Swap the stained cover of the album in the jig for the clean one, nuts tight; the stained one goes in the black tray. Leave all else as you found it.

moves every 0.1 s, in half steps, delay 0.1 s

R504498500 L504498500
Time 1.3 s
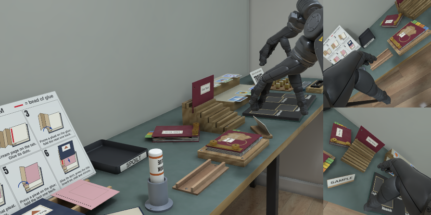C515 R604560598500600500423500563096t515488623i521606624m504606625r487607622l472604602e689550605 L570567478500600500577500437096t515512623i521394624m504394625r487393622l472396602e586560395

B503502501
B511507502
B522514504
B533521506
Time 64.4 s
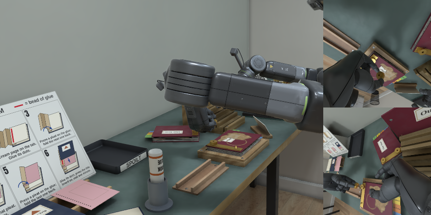C515 R548589575470522407425555537019t515523624i515571626m507543574r490540566l479539560e658585616 L535595546568533566509407537009t515469624i515436625m506455562r490458556l478458551e512543446

R463518459462508507500 L503492520500454452500
R467514464468506504500 L503492520499454454500e497522480
R476510472474506504500 L506490522499454454500
R487504483484504503500 L503490518501460460500
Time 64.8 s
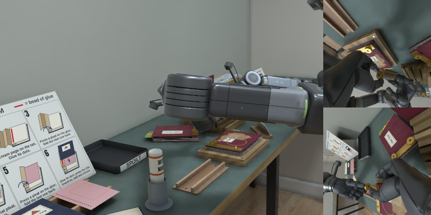C515 R541592567465497406424560526019t515523624i515571626m507543574r490540566l479539560e654594612 L535592552548512587463413533009t515469624i515436625m506455562r490458556l478458551e511549442

R495500490 L503492514502470468500
L503494508501482480500
L502496502499492492500
hold
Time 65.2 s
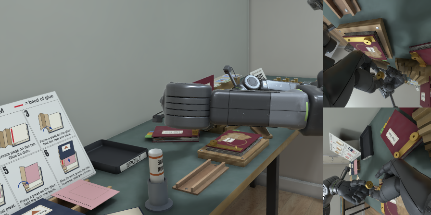C515 R540592566465495407424560525019t515523624i515571626m507543574r490540566l479539560e653595612 L535591554536505593445421525009t515469624i515436625m506455562r490458556l478458551e511552440

hold
R497498486
R490496473 Lt500490497i502510497r500499500
R488496469
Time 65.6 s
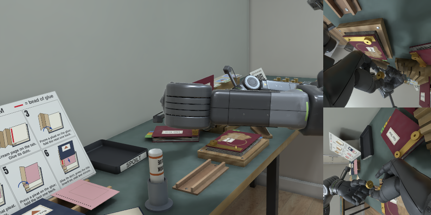C515 R539592564465495407424560525019t515523624i515571626m507543574r490540566l479539560e652595612 L535591554536505593445420525009t515469624i515436625m506455562r490457556l478458551e511552439

R490498471
R494496474
R497496480
R497498488
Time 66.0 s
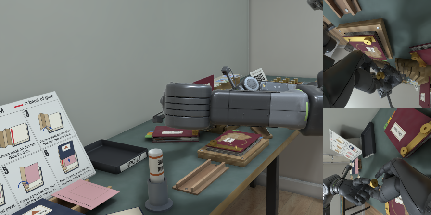C515 R537592559465495407424560525019t515523624i515571626m507543574r490540566l479539560e649596611 L535591554536505593445420525009t515470624i516436625m506455562r490457556l478458551e511552439

R500498496
hold
Rt500503500i500496500
Rt500505500i500494500
Rt500505500i500493500
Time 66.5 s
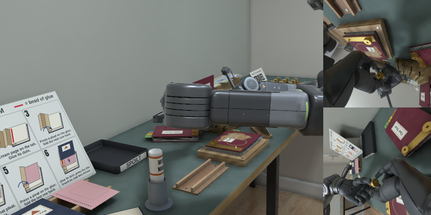C515 R537592558465495407424560525017t515525624i515569626m507543574r490540566l479539560e649596611 L535591554536505593445420525009t515470624i516436625m506455562r490457556l478458551e511552440

Rt500504500i500494500
Rt500504500i500499499
Rt500504500
Rt500504499i501491498m500500499r500500499l500500499
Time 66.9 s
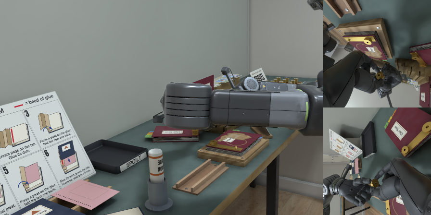C515 R536592558465495407424560525011t515529625i515565626m507543574r490540566l479539560e649596611 L535591554536505593445420526009t514469624i516436625m506455562r490457556l478458551e511552440

Rt501509497i502485496m500500497r500500497l500500498
Rt501513496i503482495l501500497
Rm500500497r500500497
Rm500500497r500500497l501501497
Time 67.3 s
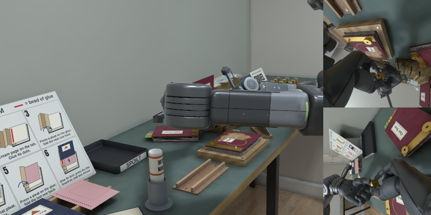C515 R536592558465495407424560525009t515529624i516563625m507543572r490540564l479539557e649596611 L535591554536505593445420525009t514469624i516436625m506455562r490457556l478458551e511552440

Rm500500497r500500497
Rm500500497r500500497l500500498 Lt502490497
Rm500500497r500500497l500500498 Lt502492498i501507498
Lt500497499i500502499
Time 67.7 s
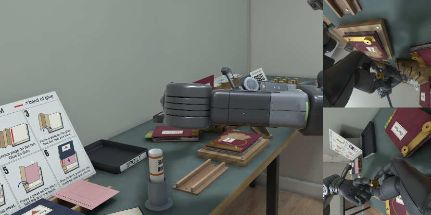C515 R536592558465495407424560525009t515529624i516563626m507544568r490540561l479540555e649596611 L535591554536505593445420525009t514469624i516436625m506455562r490457556l478458551e511552440

Rt502514496m500500497r500501498l500501498 Lt500501500i500499500
Lt500501500i500499500
Lt500502500i500499500
Ri502485495m500501498r499501499l500501499 Lt500502500i500498500
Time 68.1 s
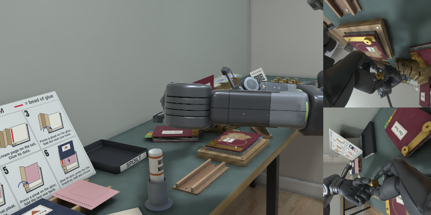C515 R536592558465495407424560525009t515529624i516563626m507544564r490541558l479540552e649596611 L535591554536505593445420525012t513471624i515434625m506455562r490457556l478458551e511552440

Lt500504500i500497500
Lt501504500m500501503r500501502l500501501
Rr500501499l500501499 Lt501504500i500498500m500501506r500503503l500501504
Lr500501505l500501503
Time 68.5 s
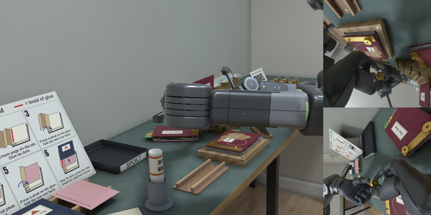C515 R537592558465495407424560525009t515529624i516563625m507545563r490541557l478541551e649596611 L535591554536505593445420525017t514475624i515431625m506455564r490458557l478459552e511552439

Li500499500m500500506r500501503l501501505
Lm500500505r500500502l500500503
L502498494t501500500m500500502r500500502l500500503
L497498480i500499500m500500502r500500502
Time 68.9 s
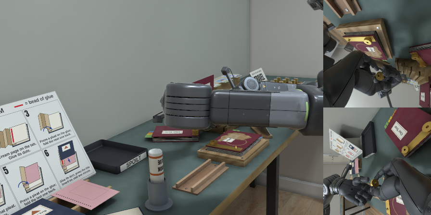C515 R537592558465495407424560525009t515529624i516563625m507545563r490542556l478542551e649596611 L535591554536505593445420525019t514477624i515430625m507456572r490459561l478460557e511552439

L490496467500502502500r500500502
L481494453501512514500m500500502r500500502l501500501
L476494448504526526500r500500502
L477496460505542542500r500500502e502482502
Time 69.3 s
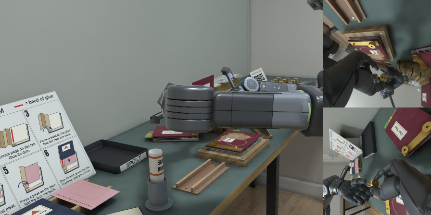C515 R537592558465495407424560525009t515529624i516563625m507545563r490542556l478542551e649596611 L532591546541507591453417528019t515477624i515429625m507456573r490459564l478460559e512552433

L480498475506554554500l500501501e500474526
L483496481506560558500r500501501e501466536
L485496483506560558500
L487496481504560560500l501500500
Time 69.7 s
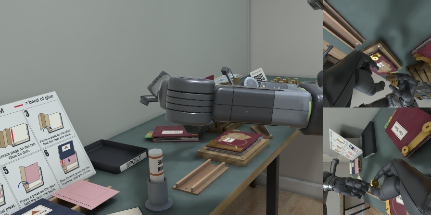C515 R536592558465495407424560525009t515529624i516563625m507545563r490542556l478542551e649596611 L528591539568524569500406533019t515477624i515429625m507456574r490460566l478461560e512545438

L487494481507560562500
R498498498510496501500 L489492481506560560500
R492500497522492500500 L491494481506560558500
R486502495534486501500 L491496483506560558500e508470505
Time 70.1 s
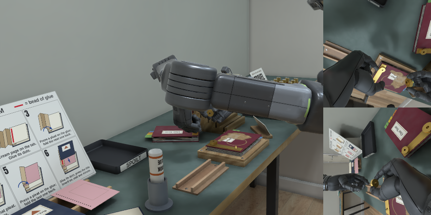C515 R536592558467500406423558527009t515529624i516563625m507545563r490542556l478542551e646594612 L525592534575555537554417515019t515477624i515429625m507456574r490460566l479461560e513539441

R481504493546480505500 L493496480506560560500e510470495
R479504493552478504500 L494494478506560560500e511470489
R479504493552480504500 L494496478506560558500
R479504491552480504500 L494496478508562556500
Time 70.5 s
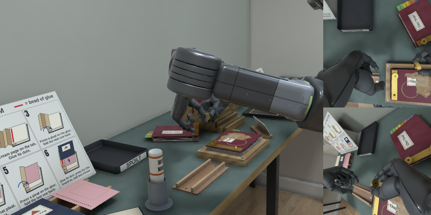C515 R533594557478527406419548533009t515529624i516563625m507545563r490542556l478542551e639589612 L523592529558581513581444484019t515477624i515429625m507456574r490460566l479461560e515534439

R479506491552480504500 L496498476510564551500
R479506490552478504500 L496498476511568545500
R479506488552478504500 L496500476511572539500e506516443
R479506488555480506500 L494500476510576533500
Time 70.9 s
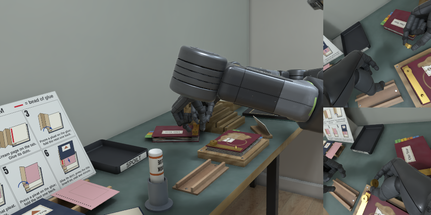C515 R528598556492565424411530535009t515529624i516563625m507545563r490542556l478542551e624579610 L520593524521598498574483435019t515477624i515429625m507456574r490460566l479461560e517535428

R481506489553480506500t503514496i502486496r500501499 L494500476510578527500
R483506489550480504500 L494502478509580519500
R483508489550480504500 L493502480507578512500
R483508489548480504500 L493500482504576506500
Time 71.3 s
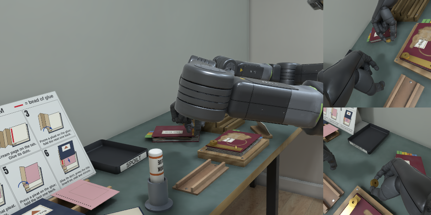C515 R524600555499587450406516530009t517530624i516563626m507545563r490543556l478542551e617573608 L517594519503600499533498406019t515477624i515429625m507456574r490460566l479461560e518541418

R485508489548480504500 L493500482502578504500
R487520489546482505500 L493500482500580502500
R487534489544482505500 L493500484500584502500
R491544493530488504500 L493500484500584500500
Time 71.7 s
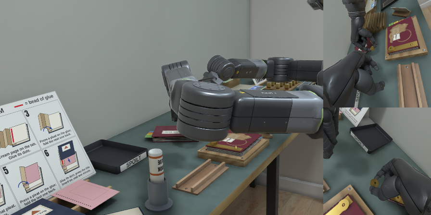C515 R520605554501599489402503517009t517530624i516563626m507545563r490543556l478542551e606566602 L515594515500600500469500405019t515477624i515429625m507456574r490460566l479461560e516550418

R498550496514494501500t500514496 L493500484500584500500
R502546500 L497498488500570500500
R502538502 L499498492500552500500
R504526500 L500498494500530502500
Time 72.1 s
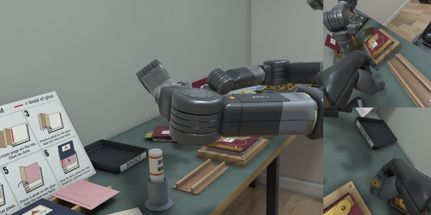C515 R518616554501600500401501513009t517530624i516563626m507545563r490543556l478542551e605570600 L513594512501600500423501436019t515477624i515429625m507456574r490460566l479461560e513553426

R504520498 L502498496500512502500
R502510500
hold
hold
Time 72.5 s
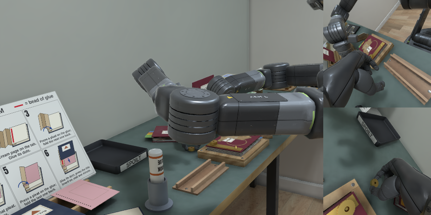C515 R518620554500600500401500513009t517530624i516563626m507545563r490543556l478542551e605572600 L513595511500600501417500444019t515477624i515429625m507456574r490460566l479461560e513553427

L502498502
hold
hold
R504496502t499514496i502485495 L504498504
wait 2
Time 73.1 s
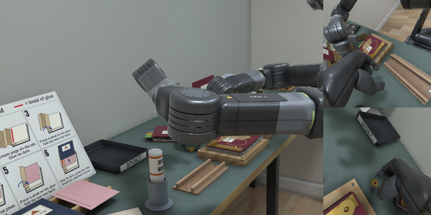C515 R519620554500600500401500513009t516530624i516563626m507545563r490543556l478542551e606572600 L513595512500600500417500444019t515477624i515429625m507456574r490460566l479461560e512553428

hold
R502498502
R502500502t501510497i501489497
Rt500503499i500496499
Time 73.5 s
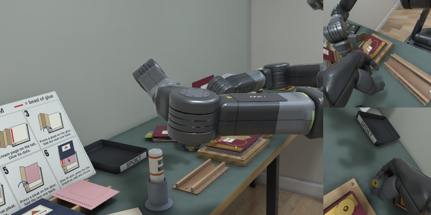C515 R519620554500600500401500513009t515530624i516563626m507545563r490543556l478542551e606572600 L513595512500600500417500444019t515477624i515429625m507456574r490460566l479461560e512553428

R504498500t500499500i500501500
Rt500499500
Rt500499500i500502500
Rt500498500i500502500
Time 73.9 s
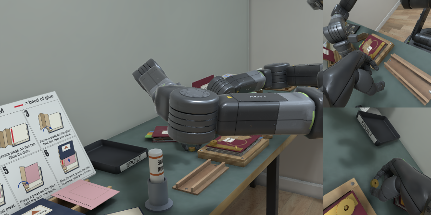C515 R519620554500600500401500513013t515527624i516565626m507545563r490543556l478542551e606572601 L513595512500600500417500444019t515477624i515429625m507456574r490460566l479461560e512553428

Rt500495500i500507500m500500502r500499501l500499501
Rt500495500i500508500m500499506r500499502l501497503
Rt500497500r500500505l501498505
Ri500501499m499500506r500499504l500499503
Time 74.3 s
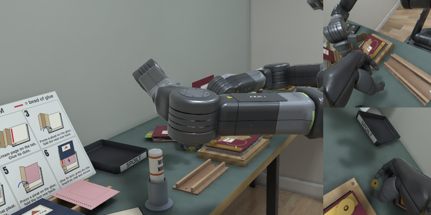C515 R519620554500600500401500513021t515523624i516572626m507544568r490542558l478540554e606572601 L513595512500600500417500444019t515477624i515429625m507456574r490460566l479461560e512553428

Rm499500506r500498506l500501504
R502496500r500499505l500500503
R502492500i499499500m500500502r500500504
R502476500m500500501r500500502l500500502
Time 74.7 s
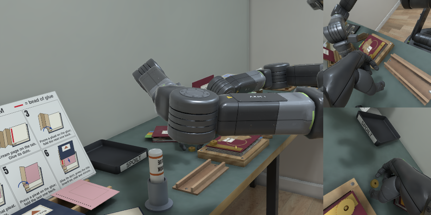C515 R519620554500600500401500513021t515522624i515572625m506543573r490540565l478540558e606572600 L513595512500600500417500444019t515477624i515429625m507456574r490460566l479461560e512553428

R504454502
R510426505l501500501
R519408513
R542412527
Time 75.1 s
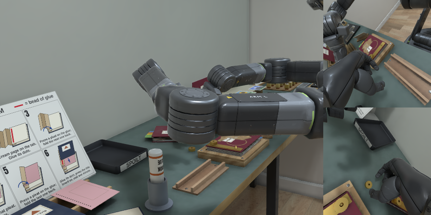C515 R520606555500600500401500513020t515522624i515571625m506543574r490540566l479540559e607564602 L513595512500600500417500444019t515477624i515429625m507456574r490460566l479461560e512553428

R563428541l500499501
R578442552
R582450556500500500500 L504496502500502500500
R582452556 L506498506500514500500
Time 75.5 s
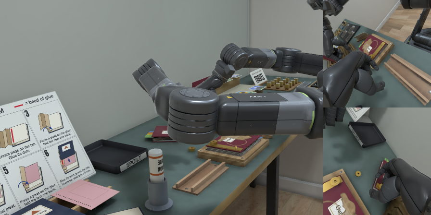C515 R536592565500600500401500513020t515522624i515571625m506543574r490540566l479539560e622558611 L513595512500600500417500444019t515477624i515429625m507456574r490460566l479461560e512553428

R582454556500502500500 L513500513500530500500e493494539
R583458558500504500500 L520500523500550500500
R583460562500506498500 L526498528500568500500
R581466566500510498500 L528502532498576502500
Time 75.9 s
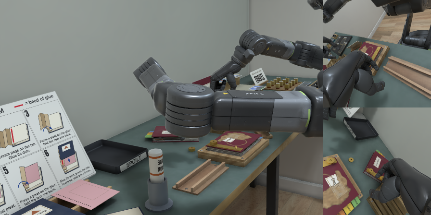C515 R553583578500600500401500516020t515522624i515571625m506543574r490540566l478539560e641555617 L517595516501600501403501476019t515477624i515429625m507456574r490460566l479461560e511553440

R579468568500516500500 L528500532498578502500e499496600
R579474570500520500500 L528502530500576500500e505492596
R578478572500524498500 L528502530500576500500e511494591
R576484575500528498500 L528502532500578500500e519482589
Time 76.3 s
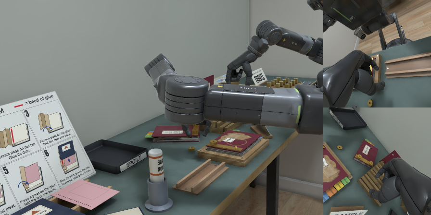C515 R570578594499600500405500530020t515522624i515571625m506543574r490540566l478539560e662555619 L522596523500600500406500534019t515477624i515429625m507456574r490460566l479461560e512552460

R574488577502530500500 L528504532500578500500e528454584
R572490577502532500500 L528506530500576502500e536438580
R568492573500530500500 L528506528500576502500e538452573
R552494556500524498500 L526508528500576500500e533480564
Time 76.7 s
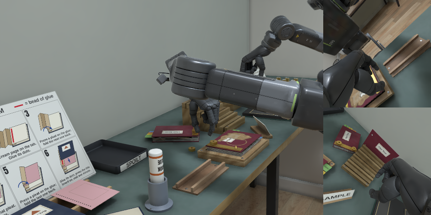C515 R586576611499600500414499551020t515522624i515571625m506543574r490540566l478539560e679556616 L529597530499600500440500580019t515477624i515429625m507456574r490460566l479461560e519542477

R537494539500518498500 L526510530500578498500e533490562
R517494519502510500500 L526514530500576500500e534486556
L526514528502572500500e529488542
L519516519502558500500e520496531
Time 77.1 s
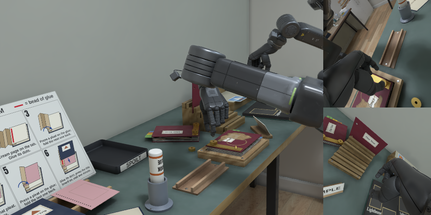C515 R591576616499600500419499558020t515522624i515571625m506543574r490540566l478539560e684557614 L534600537500600500493500600019t515477624i515429625m507456574r490460566l479461560e525539489

R500498496 L513516511500540500500
L506512504500520500500
L502504500
hold
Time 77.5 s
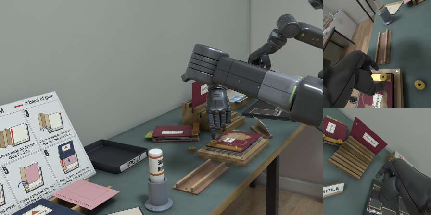C515 R591576616500600500419500558020t515522624i515571625m506543574r490540566l478539560e684557614 L536603539500600500512500599019t515477624i515429625m507456574r490460566l479461560e527540491

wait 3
R500498496 L500498496
R500498494 L500498494
hold
R500496496
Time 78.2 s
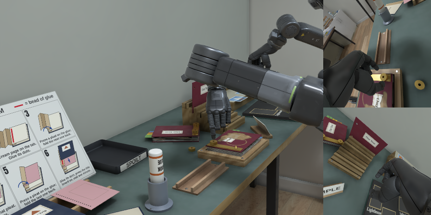C515 R591576616500600500419500558020t515522624i515571625m506543574r490540566l478539560e683557614 L536603538500600500511500599019t515477624i515429625m507456574r490460566l479461560e527540491

hold
hold
L500512498
L500526498
L500528498
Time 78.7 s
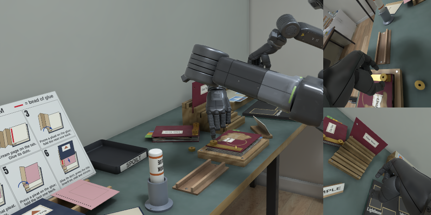C515 R591576616500600500419499558020t515522624i515571625m506543574r490540566l478539560e683557614 L536605539500600500511500599019t515477624i515429625m507456574r490460566l479461560e526542491

L500520498t500498500i500501500
L502510498t500496500i500507500
Li500508500
L500498496500498500500t500497500i500503500
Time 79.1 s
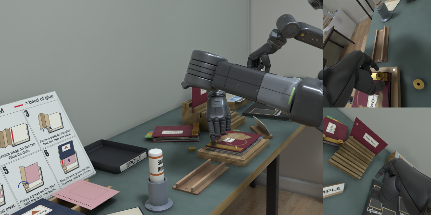C515 R591576616500600500419500558020t515522624i515571625m506543574r490540566l478539560e683557614 L536609539500600500511500599015t515474624i515433625m507456574r490460566l479461560e526544492

L500498496500494500500t500497500i500503500
L500498498500488500500i500499500
L500498498500478500500t501494498i501507498
L500498498502458500500t502478493i503522492m500500498r500499498l500500498e498502500
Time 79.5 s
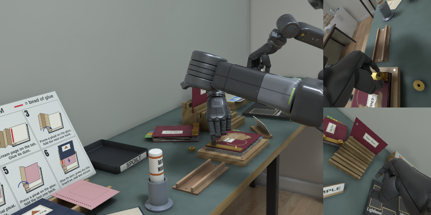C515 R591576616500600500419499558020t515522624i515571625m506543574r490540566l478539560e683557614 L536609539500600500505500600012t515472624i516435625m507456574r490460566l479461560e526545491

L500498496502434500500t504465484i506535483m500500497r500500497
L500496496500414500500t505462482i507536481m500500497r500500497l501500497
L500496498500400500500t507461481i508536480m500500497r500500497e480510469
L500498498500394500500t508463482i506535481m500500497r500500497l501499497
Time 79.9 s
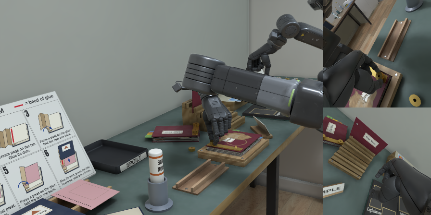C515 R591576616500600500419500558020t515522624i515571625m506543574r490540566l478539560e683557615 L536609538500600500453500588007t512470623i516438624m507456571r490460563l479461557e523547487

L502496498502392500500t509466485i506532484m500500497r500500497e468504440
L502498496502390500500t509470488i505528488m500500497r500500497l500500498
L500498496500394500500t509474490i504524490m500500497r500499497l500500498e470494418
L500498496500394500500t508478492i504520492m500500497l500500498e475486412
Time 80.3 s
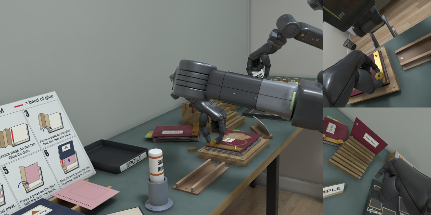C515 R591576616500600500419499558020t515522624i515571625m506543574r490540566l478539560e683557614 L536609539500600500404500527008t513470624i515438625m507456567r490460559l479460554e516547472

L500498496500392500500t506482494i503516494m500500497r500499498l500499498e481478407
L500498496502392500500t503485496i502513496m500499498
L502498496502394500500i501514495r499499499l500499499
R500496498500500500500 L502498496502396502500t503482494i503517494l500499499
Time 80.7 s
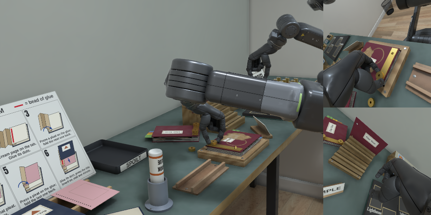C515 R591576616500600500419500558020t515522624i515571625m506543574r490540566l478539560e683557615 L536609539500600499414500449009t516470624i515437625m507455563r490459557l479459552e513541453

L502498496502402502500t503480493i503518493r500498499
L502498496502426500500t503479493i503520493
L502498496500452500500t504477492i504522491
L502498498500466502500i504522491e529438518
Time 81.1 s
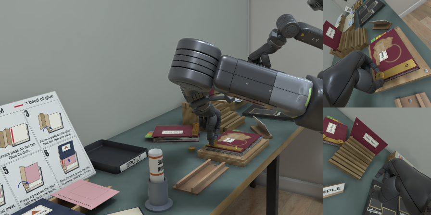C515 R591576616500600500419500558020t515522624i515571625m506543574r490540566l478539560e683557615 L536609539501600500458500409009t515470624i515437625m507455563r490457556l478458551e516531446

L502498498500468502500
L504498498500468500500t504474490i502525489
R502498496 L502498498500468500500i504524490
L500498496498468500500t504475490e545444539
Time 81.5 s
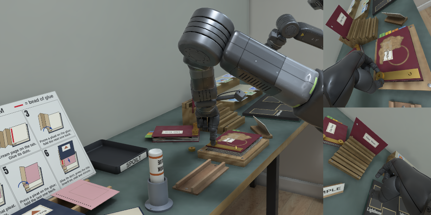C515 R591576616500600500419500558020t515522624i515571625m506543574r490540566l478539560e683557614 L536609539500600500482500402009t515470624i516438625m507455563r490457556l478458551e523517451

L502498496498472500500t506474490i499526489e526470520
L504500496500476500500t512467485i495531483e515484511
L504498496500478502500t515465483i496534480
L502498498500476502500t516466484i502533482
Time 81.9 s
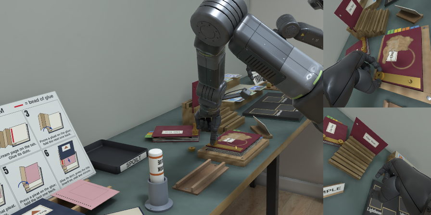C515 R591576616500600500419500558020t515522624i515571625m506543574r490540566l478539560e683557615 L536609538500600500505500400007t510469623i519438625m507455563r490457556l478458551e531508457

L500500498500474500500t512471487i503527487m500500499e470532480
L500498496500474498500t508478492i503519493e471534482
L504498498500476500500t502485495i502514495
L506498500500476500500t500489497i501512496
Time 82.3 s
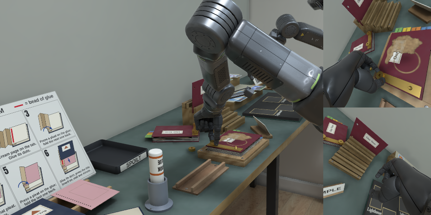C515 R591576616500600500419500558020t515522624i515571625m506543574r490540566l478539560e683557614 L535609538500600500524500403008t521469624i516437625m507455562r490457556l478458551e525514453

L504500500500466500500t499490497i501511496
L502500498500434500500t500489497i502513496e501508534
L502498498500406500500t501483494i503517494m500500501e500514558
L502498500500394500500t502477491i504523491
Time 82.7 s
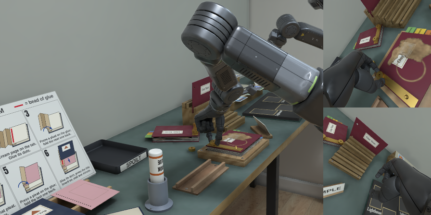C515 R591576616500600500419500558020t515522624i515571625m506543574r490540566l478539560e683557614 L536609538500600500558500419009t519470624i515437625m507455562r490457556l478458551e525517460

L502498500500392500500t502473490i505526489
L502498498500390500500t502473489i505527488e519522591
L502498498500390500500i505527489e502552580
L502498496498390498500t502475490i505526489
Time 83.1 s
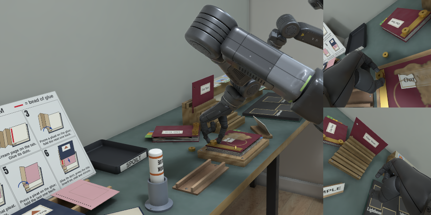C515 R591576616500600500419500558020t515522624i515571625m506543574r490540566l478539560e683557615 L536609539500600501599500486008t518469624i515437625m507455563r490457556l478458551e527522477

L502498496498396498500t502476491i504525490
L502498496498412500500t501477492i504523491
L502500496498432500500t501479493i503521492
L502500496498454498500t502481494i502520493e516504527
